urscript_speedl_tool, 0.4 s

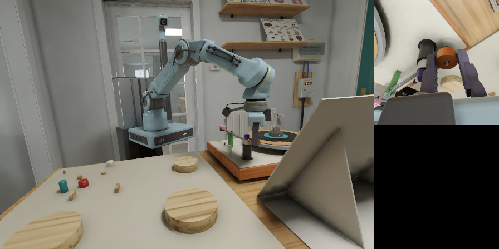R 207 158 528, 0 100 0, -32 0 -95, 27. Base. Camera 287, -1 19 98, 100 5 0

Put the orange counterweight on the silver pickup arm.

speedl(in_tool([0.000, 0.000, 0.001, 0.00, 0.00, 0.00]), a=5)
rq_move(106)
set_base([0.000, 0.000, 0.000])
